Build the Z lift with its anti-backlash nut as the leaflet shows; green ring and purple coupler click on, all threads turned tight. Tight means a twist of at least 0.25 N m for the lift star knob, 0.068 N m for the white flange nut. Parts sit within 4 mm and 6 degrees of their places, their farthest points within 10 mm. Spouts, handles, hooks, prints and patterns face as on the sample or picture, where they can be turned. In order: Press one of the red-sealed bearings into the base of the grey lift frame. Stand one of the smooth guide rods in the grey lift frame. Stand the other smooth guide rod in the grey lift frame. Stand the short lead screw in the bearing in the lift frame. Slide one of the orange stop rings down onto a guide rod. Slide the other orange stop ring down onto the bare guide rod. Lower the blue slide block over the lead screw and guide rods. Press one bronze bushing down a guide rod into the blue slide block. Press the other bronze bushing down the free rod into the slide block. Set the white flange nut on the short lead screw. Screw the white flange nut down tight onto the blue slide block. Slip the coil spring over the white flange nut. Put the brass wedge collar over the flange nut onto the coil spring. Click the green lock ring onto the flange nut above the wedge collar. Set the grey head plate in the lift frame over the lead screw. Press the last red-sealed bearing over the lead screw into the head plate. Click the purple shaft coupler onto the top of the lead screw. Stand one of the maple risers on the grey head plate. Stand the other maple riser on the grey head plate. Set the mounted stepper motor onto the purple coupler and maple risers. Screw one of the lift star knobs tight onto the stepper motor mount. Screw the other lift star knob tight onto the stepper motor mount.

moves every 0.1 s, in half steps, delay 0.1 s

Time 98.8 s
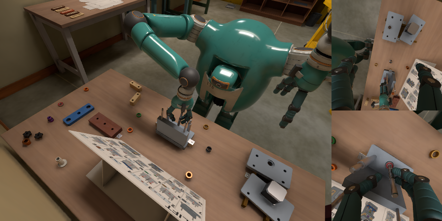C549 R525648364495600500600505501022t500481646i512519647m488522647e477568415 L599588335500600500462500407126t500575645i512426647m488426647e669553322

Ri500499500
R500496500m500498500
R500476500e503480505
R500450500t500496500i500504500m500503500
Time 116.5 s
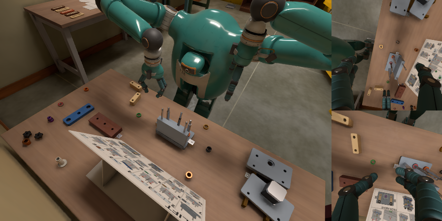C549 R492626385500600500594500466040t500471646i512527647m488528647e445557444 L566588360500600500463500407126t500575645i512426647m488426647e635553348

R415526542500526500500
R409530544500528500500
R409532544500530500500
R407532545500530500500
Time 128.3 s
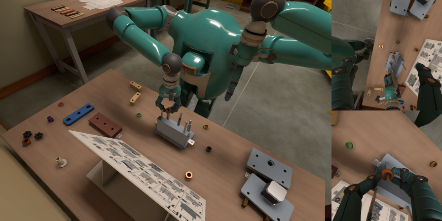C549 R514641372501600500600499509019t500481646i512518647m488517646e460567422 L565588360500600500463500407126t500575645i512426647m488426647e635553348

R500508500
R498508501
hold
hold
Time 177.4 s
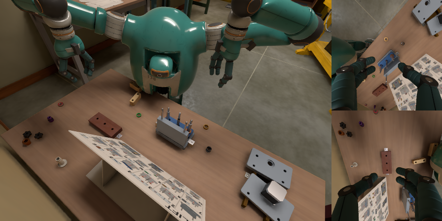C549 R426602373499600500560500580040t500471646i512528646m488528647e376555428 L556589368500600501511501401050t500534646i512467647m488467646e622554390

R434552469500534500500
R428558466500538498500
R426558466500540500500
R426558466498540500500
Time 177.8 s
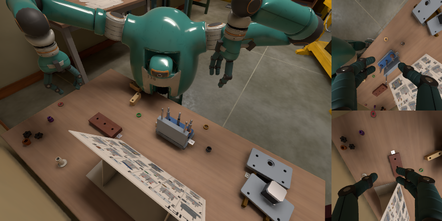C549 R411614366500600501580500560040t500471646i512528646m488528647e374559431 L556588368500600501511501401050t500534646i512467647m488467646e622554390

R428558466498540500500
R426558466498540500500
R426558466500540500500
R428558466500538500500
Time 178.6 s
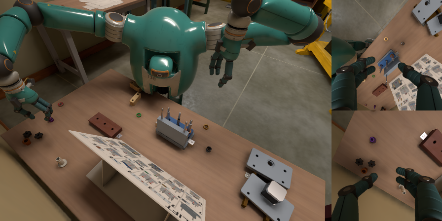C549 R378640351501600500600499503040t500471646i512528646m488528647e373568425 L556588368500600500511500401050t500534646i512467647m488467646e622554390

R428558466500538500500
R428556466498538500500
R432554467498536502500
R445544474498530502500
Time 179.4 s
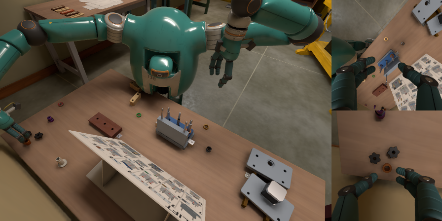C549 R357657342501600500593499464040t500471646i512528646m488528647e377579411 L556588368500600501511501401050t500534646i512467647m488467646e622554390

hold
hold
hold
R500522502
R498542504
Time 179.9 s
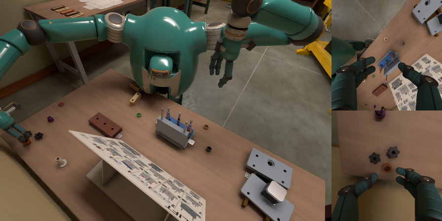C549 R357657342500600500593500464040t500471646i512528646m488528647e377579411 L556588368500600501511501401050t500534646i512467647m488467646e622554390

R498546504
R500534500
R502518500498500502500
hold
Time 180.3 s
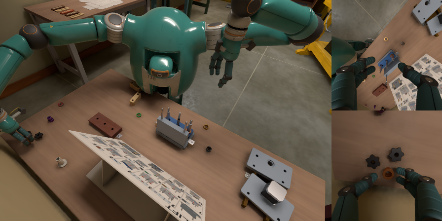C549 R357666343500600500593500464040t500471646i512528646m488528647e377583411 L555589368500600501511501401050t500534646i512467647m488467646e622554390

R500500502500500500500
R500500500
hold
hold
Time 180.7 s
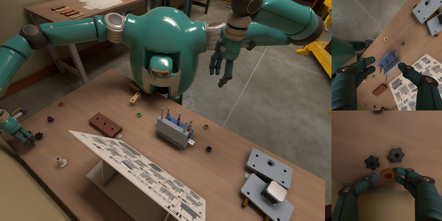C549 R357666343500600500593500464040t500471646i512528646m488528647e377583411 L556588368500600501511501401050t500534646i512467647m488467646e622554390

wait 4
R502498500t500506500i500495500m500494500
hold
Rt500506500
Rt500506500i500495500m500494500
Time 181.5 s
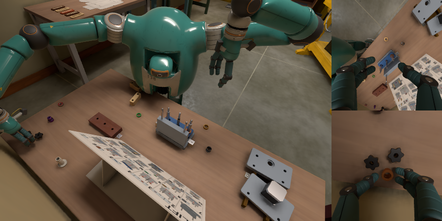C549 R357666343500600500593500464033t500475646i512525646m488525647e377583411 L556588368500600501511501401050t500534646i512467647m488467646e622554390

Rt500506500i500495500m500494500
Rt500506500m500494500
Rt500506500i500495500m500494500
Rt500500499i500495500m500499499
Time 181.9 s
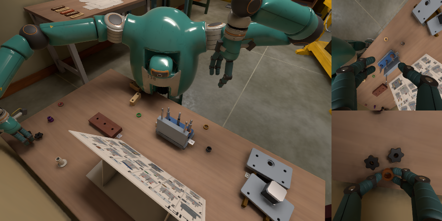C549 R357666343500600500593500464021t500481646i512520647m488519647e377583411 L556588368500600501511501401050t500534646i512467647m488467646e622554390

Rt500503499i500499500m500497499
Rt500507497i500498499m500495498
Rt500510497i500497498m500494498
Rt500507498
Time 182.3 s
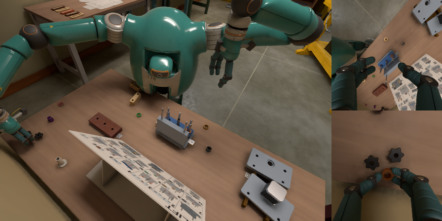C549 R357666343500600500593500464020t500481646i512519647m488519647e377583411 L556589368500600501511501401050t500534646i512467647m488467646e622554390

hold
hold
R500486500
R502472502500498500500
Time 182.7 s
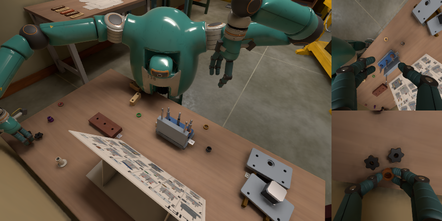C549 R357666343500600500593500464019t500482646i512519646m488518647e377583411 L556588368500600501511501401050t500534646i512467647m488467646e622554390

R519458506500494500500
R541454510500490500500
R566458513500486500500
R584466517502484500500
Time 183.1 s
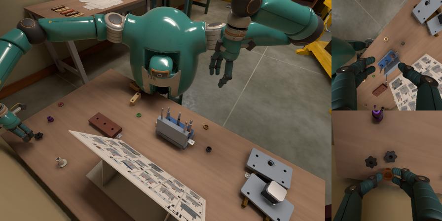C549 R363657344500600499595500470019t500482646i512519646m488518647e375576416 L556588368500600501511501401050t500534646i512467647m488467646e622554390

R595470520502482500500e496468521
R595472520500482500500e498472516
R594474518500484500500e499478512
R594474518502484500500t500507497i500496499e502484502
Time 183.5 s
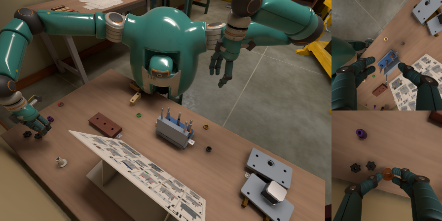C549 R381651347499600499598501481019t500482646i512519646m488518647e374571420 L556588368500600501511501401050t500534646i512467647m488467646e622554390

R590472518502484498500e504486498
R586474517502484498500e506486495
R572480514500486500500
R551486511500490500500
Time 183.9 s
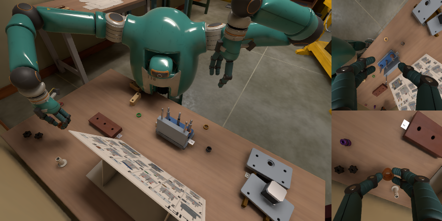C549 R404644351500600500600500495019t500483645i512519646m488518647e376567419 L556588368500600500511500401050t500534646i512467647m488467646e622554390

R527494505
R508496501
hold
R500500500
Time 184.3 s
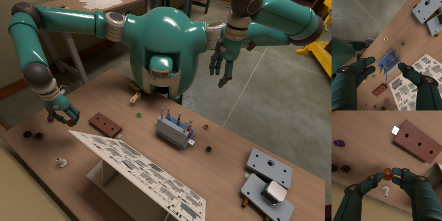C549 R409643353500600500600500498019t500483645i512519646m488518647e376567418 L556588368500600501511501401050t500534646i512467647m488467646e622554390

hold
B499503499
B499507497
B498511494
B498515492
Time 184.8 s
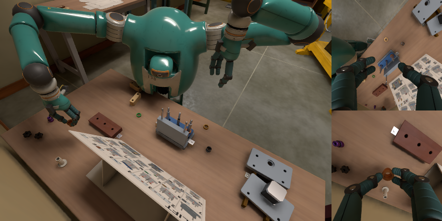C549 R409643353500600500600500497019t500483645i512519646m488518647e377567419 L556588368500600501511501401050t500534646i512467647m488467646e623554389

B497519489
B496523487
B496526486
B496529485
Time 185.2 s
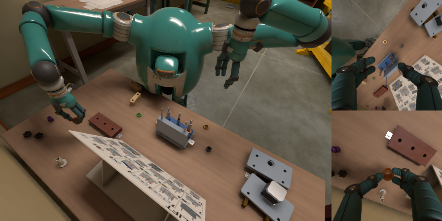C549 R415643357500600500600500493019t500483645i512519646m488518647e387567425 L563588367500600501507501400050t500534646i512467647m488467646e632554385

B495532483
B495534482
B495535481
B495537480
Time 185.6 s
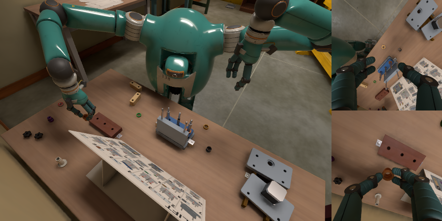C549 R425643363500600500599500488019t500483645i512519646m488518647e401567432 L573588365500600501502501400050t500534646i512467647m488467646e643554378

B494537480
B494537480
B495536481
B495536481
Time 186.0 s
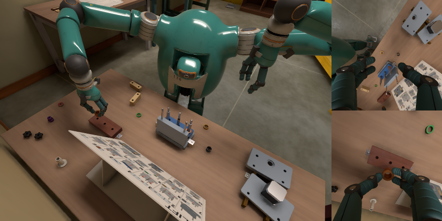C549 R436643368500600500598500482019t500483645i512519646m488518647e416567439 L584588361500600501496501400050t500534646i512467647m488467646e655554371

B495534482
B495532483
B496529484
B496526486
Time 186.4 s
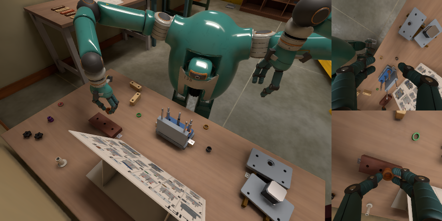C549 R447643373500600500597500477019t500483645i512519646m488518647e430567444 L594589357500600501490501400050t500534646i512467647m488467646e664554363

B496523488
B497519490
B498515492
B498510494
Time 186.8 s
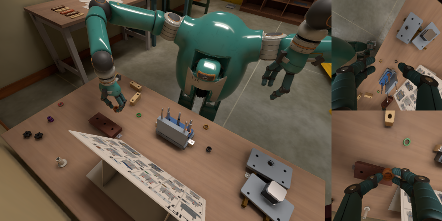C549 R453643375500600500596500474019t500483645i512519646m488518647e437567447 L600589355500600501487501401050t500534646i512467647m488467646e669554360

B499506497
hold
hold
R525494497500496500500
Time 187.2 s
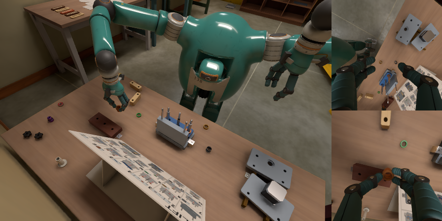C549 R455643376500600500596500473019t500483645i512519646m488518647e440567448 L601588354500600501486501401050t500534646i512467647m488467646e671554358

R554484497500490500500
R581476495500484500500
R596474494500482500500
R602472493502482499500
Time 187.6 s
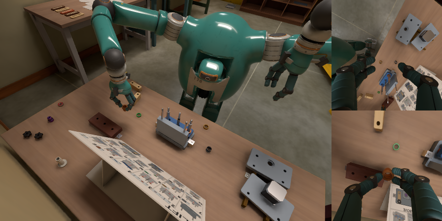C549 R466640375500600500598500479019t500483645i512519646m488518647e441566445 L601588354500600501486501401050t500534646i512467647m488467646e671554358

R602472493502482499500
R604470493500480500500e524480444
R606470492500480500500e530478437
R604470493500482500500e535482435
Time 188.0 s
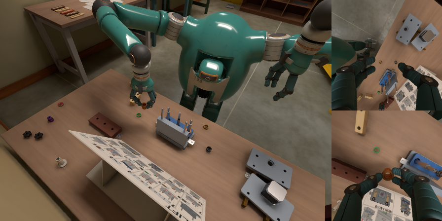C549 R492633373500600500600500496019t500483645i512519646m488518647e447562430 L601589354500600501486501401050t500534646i512467647m488467646e671554358

R598472493500482500500e538484436
R581476495501484497500e536484448
R559486497501488497500
R531490497
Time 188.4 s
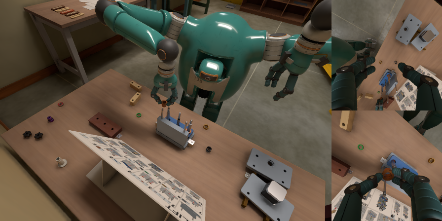C549 R511627372500600500600500508019t500483645i512519646m488518647e454559418 L601589354500600501486501401050t500534646i512467647m488467646e671554358

Rt500506498i500495498m500493498
R500500500
hold
hold
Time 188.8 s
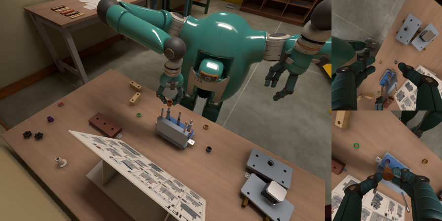C549 R514627372500600500600500510019t500482645i512519646m488518647e455559417 L601588354500600501486501401050t500534646i512467647m488467646e671554358

R497520499
R495542498
R497548497
R499540498
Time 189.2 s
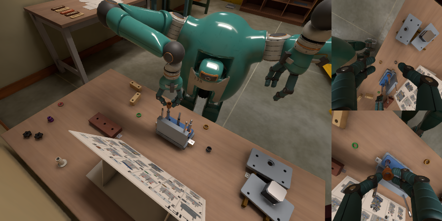C549 R513631371500600500600500510019t500482645i512519646m488518647e454561417 L601589354500600501486501401050t500534646i512467647m488467646e671554358

R500524500
R501508502
hold
R500500500
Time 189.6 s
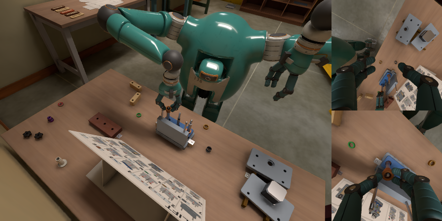C549 R513637371500600500600500510019t500482645i512519646m488518647e454564415 L601588354500600501486501401050t500534646i512467647m488467646e671554358

hold
R500504500
R500508500
R500508500501500502500
R500508500
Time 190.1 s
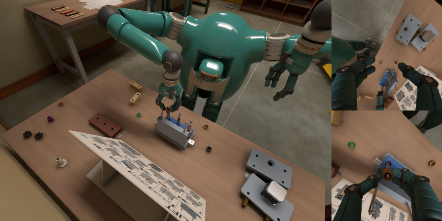C549 R513638371500600500600500510019t500482645i512519646m488518647e454565415 L601588354500600501486501401050t500534646i512467647m488467646e671554358

R500508500
R500510500
hold
hold
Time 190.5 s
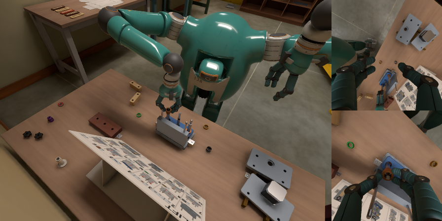C549 R513640371500600500600500510019t500482645i512519646m488518647e454565414 L601588354500600501486501401050t500534646i512467647m488467646e671554358

hold
R500514500
R502530499
R502540499
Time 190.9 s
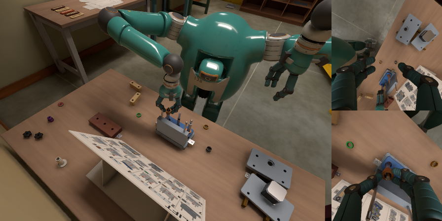C549 R514642371500600500600500510019t500482645i512519646m488518647e454567414 L601588354500600501486501401050t500534646i512467647m488467646e671554358

R500540500
R500536500
R500530500
R500518500
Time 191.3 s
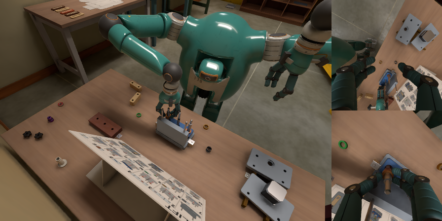C549 R514650371500600500600500510019t500482646i512519646m488518647e454572412 L601588354500600501486501401050t500534646i512467647m488467646e671554358

hold
hold
hold
R500502500
R500506500
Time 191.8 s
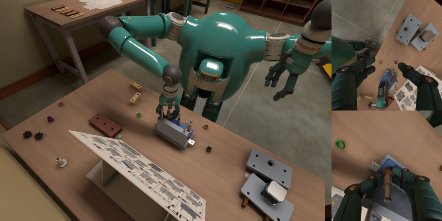C549 R514652371500600500600500510019t500482646i512519646m488518647e454572412 L601588354500600501486501401050t500534646i512467647m488467646e671554358

R500508500
R499508498
R500508500
R500500500t500508498i500495499m500493498
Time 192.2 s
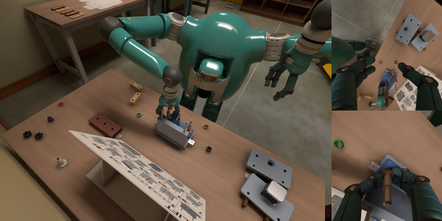C549 R514653371500600500600500510019t500482645i512519646m488518647e454573412 L601588354500600500486501401050t500534646i512467647m488467646e671554358

hold
hold
hold
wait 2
Rt500507498i500495499m500494498
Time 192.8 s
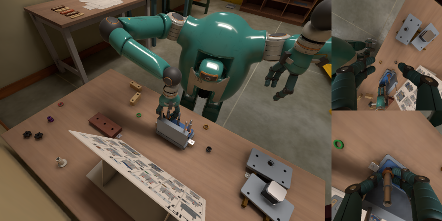C549 R514653371500600500600500510022t500481646i512520646m488520647e454573412 L601588354500600501486501401050t500534646i512467647m488467646e671554358

Rt500503499i500498499m500497499
Rt500499500i500501500m500501500
Rt500498500i500502500m500502500
Rt500497500i500503500m500503500
Rt500496500i500504500m500504500
Rm500503500
Rt500497500i500501500m500501500
Ri500499500
R500494500
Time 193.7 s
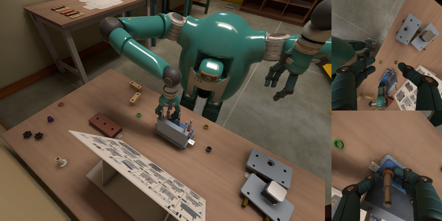C549 R514653371500600500600500510029t500477646i512524646m488523647e454573412 L601588354500600501486501401050t500534646i512467647m488467646e671554358

R500488500
R500484500
R500484500
R500488500
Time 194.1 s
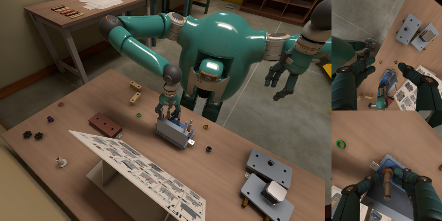C549 R514650371500600500600500510029t500476646i512523646m488523647e454571412 L601588354500600501486501401050t500534646i512467647m488467646e671554358

hold
hold
Rt500504500i500499501m500497500
Rt500506500i500496501m500494500
Rt500506499
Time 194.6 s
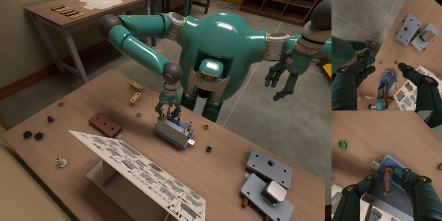C549 R514650371500600500600500510025t500479646i512522647m488520647e454571412 L601588354500600501486501401050t500534646i512467647m488467646e671554358

Rt500506500i500494500m500494500
Rt500504500i500494500m500495500
Rt500505499i500496499m500496499
Rt500501500i500497500m500498500
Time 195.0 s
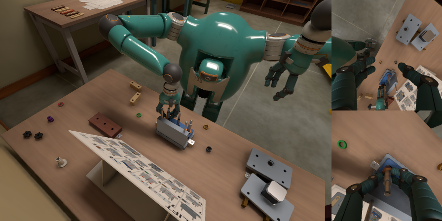C549 R514650371500600500600500510012t500485646i512515647m488514647e454571412 L601588354500600501486501401050t500534646i512467647m488467646e671554358

hold
Ri500499500
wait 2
R500504500
R500510500
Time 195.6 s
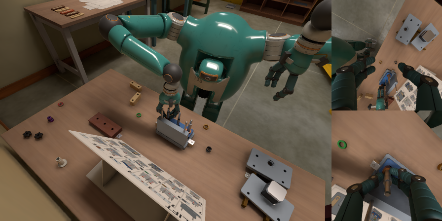C549 R514650371500600500600500510011t500485646i512514647m488513647e454571412 L601588354500600501486501401050t500534646i512467647m488467646e671554358

R500516500
R498518501
R496526501m500501500
R498522501
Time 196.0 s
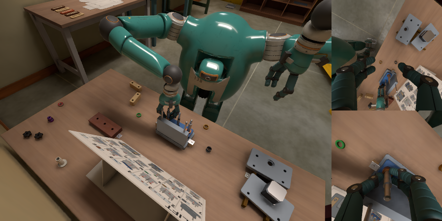C549 R514652371500600500600500510011t500485646i512513646m488513646e454573412 L601589354500600501486501401050t500534646i512467647m488467646e671554358

R498522501
R497524499i500501501m500502501
R496524500
R494528500i500502502m500503502
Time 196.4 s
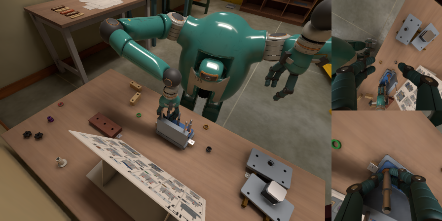C549 R514655372500600500600500510010t500485646i512512645m488512645e454574412 L601588354500600501486501401050t500534646i512467647m488467646e671554358

R492530501t500501499i500503503m500504503
R490532502m500505503
R488534502i500505504m500506504
R488536502t500504499i500504503m500504503
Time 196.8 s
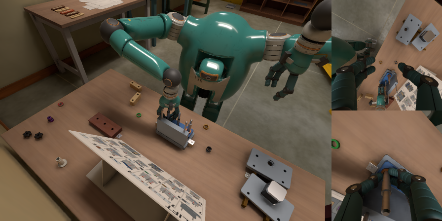C549 R515655372501600499599499510010t500484646i512511644m488510644e454575412 L602589355500600501486501401050t500534646i512467647m488467646e671554358

R486534503t500509497i500499501m500499501
Rt500514494i500495499m500495499
R488532502t500517493i500492498m500492498
R489530504t500517492i500491498m500492498
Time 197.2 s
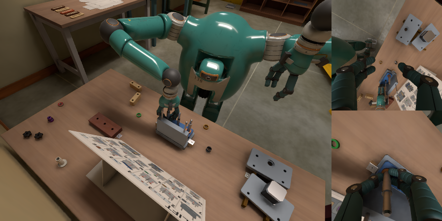C549 R514655372501600499599499510006t500487644i512512643m488509643e454575412 L602589354500600501486501401050t500534646i512467647m488467646e671554358

Rt500517492i500489498m500492498
Rt500515492i500491498
Rt500515493
Rm500492498
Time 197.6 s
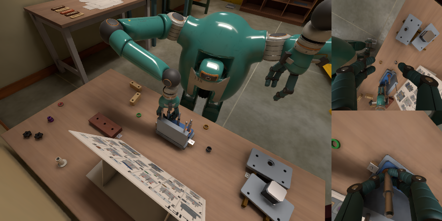C549 R514655372501600499599499510003t500489644i512510642m488509643e454575412 L602589354500600501486501401050t500534646i512467647m488467646e671554358

hold
R497502499500500500500
R497502499503502501500
R499502498t500509496i500495499m500495499
R500496500t500501499i500499499m500499499
R500490500t500499499i500501499m500501499
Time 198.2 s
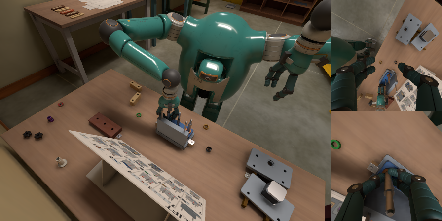C549 R514655372501600500600499509004t500489644i512510644m488509644e454575412 L601588354500600500486500401050t500534646i512467647m488467646e671554358

Rt500499499
hold
hold
Rt500501500
